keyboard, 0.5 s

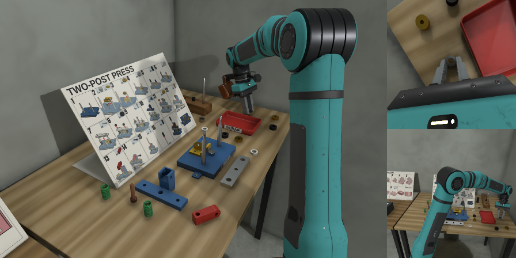R 237 507 1019, 25 94 -24, -69 0 -72, 24. Camera 530, 1 51 86, 100 -1 0

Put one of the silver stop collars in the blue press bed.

> r44 x23
